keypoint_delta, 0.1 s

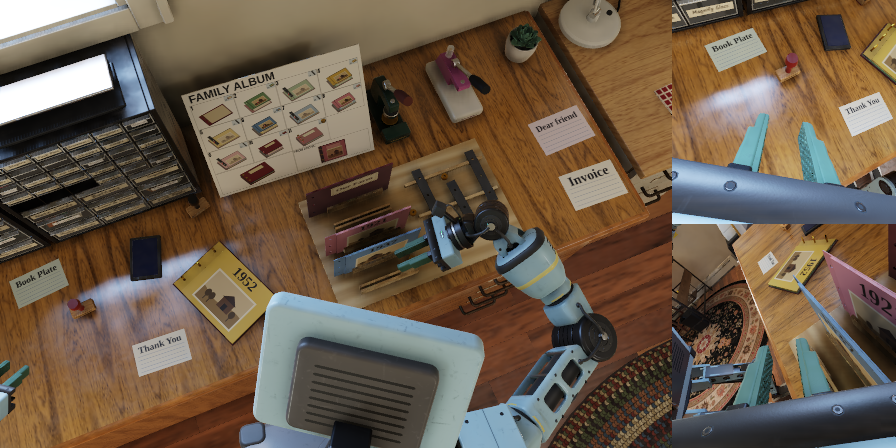R 142 1255 348, -83 49 -27, -11 34 94, 26. L -654 1241 113, 15 79 60, 97 -1 -23, 32. Base. Camera 1435, 0 95 32, 100 0 0

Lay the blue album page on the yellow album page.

R542495534505504496499496497 L500500500 B500500500
